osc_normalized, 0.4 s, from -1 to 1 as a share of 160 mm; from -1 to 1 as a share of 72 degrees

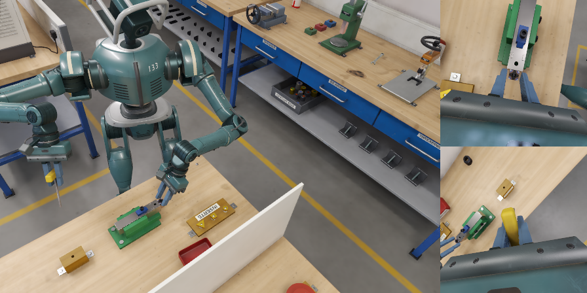R 452 -303 230, 45 -7 -89, -25 -97 -5, 16. L 492 2 77, 17 -46 -87, -93 -36 0, 27. Base. Camera 1169 -73 1042, -65 26 -72, 31 95 7

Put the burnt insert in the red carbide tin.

[0.000, 0.000, 0.000, 0.000, 0.000, 0.000, 1.00, 0.000, 0.001, -0.002, 0.000, 0.000, 0.000, 0.62, 0.000, 0.000, 0.000]
